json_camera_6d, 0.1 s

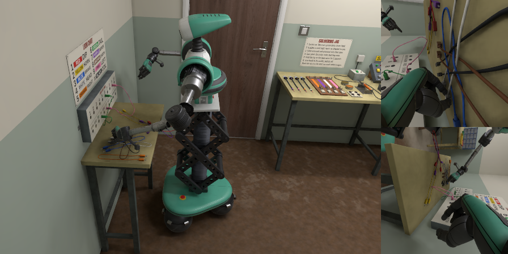R -365 -361 2071, -74 66 14, 31 51 -80, 10, tips 15 29 124, 15 65 126, 6 44 74, -10 40 66, -22 39 60. L -449 83 1655, -76 47 45, -19 50 -84, 0, tips 14 -36 124, 16 -57 125, 6 -44 67, -10 -40 59, -21 -40 53. Base. Camera 1768, 4 -85 -52
{"right": {"position": [-0.365, -0.361, 2.071], "rotation": [0.594, 0.554, 0.583, 0.307, 0.514, -0.801], "gripper": 0.010, "thumb": [0.015, 0.029, 0.124], "index": [0.015, 0.065, 0.126], "middle": [0.006, 0.044, 0.074], "ring": [-0.010, 0.040, 0.066], "little": [-0.022, 0.039, 0.060]}, "left": {"position": [-0.449, 0.083, 1.655], "rotation": [0.623, 0.725, 0.292, -0.191, 0.504, -0.842], "gripper": 0.000, "thumb": [0.014, -0.036, 0.124], "index": [0.016, -0.057, 0.125], "middle": [0.006, -0.044, 0.067], "ring": [-0.010, -0.040, 0.059], "little": [-0.021, -0.040, 0.053]}, "base": [0.000, 0.000, 0.000]}

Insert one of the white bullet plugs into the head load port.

{"right": {"position": [-0.365, -0.361, 2.071], "rotation": [0.594, 0.554, 0.583, 0.307, 0.514, -0.801], "gripper": 0.010, "thumb": [0.015, 0.029, 0.124], "index": [0.015, 0.064, 0.126], "middle": [0.006, 0.043, 0.074], "ring": [-0.010, 0.040, 0.065], "little": [-0.021, 0.039, 0.060]}, "left": {"position": [-0.447, 0.081, 1.654], "rotation": [0.623, 0.725, 0.292, -0.191, 0.504, -0.843], "gripper": 0.001, "thumb": [0.019, -0.062, 0.113], "index": [0.021, -0.032, 0.112], "middle": [0.006, -0.044, 0.065], "ring": [-0.010, -0.041, 0.057], "little": [-0.021, -0.040, 0.052]}, "base": [0.000, 0.000, 0.000]}
